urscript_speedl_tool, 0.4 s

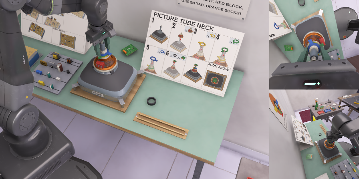R -172 896 936, 0 100 0, -69 0 -73, 44. Base. Camera 1878, -3 78 62, 100 4 0

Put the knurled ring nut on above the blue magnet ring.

speedl(in_tool([0.001, -0.001, -0.009, 0.00, 0.00, 0.00]), a=5)
rq_move(112)
set_base([0.000, 0.000, 0.000])
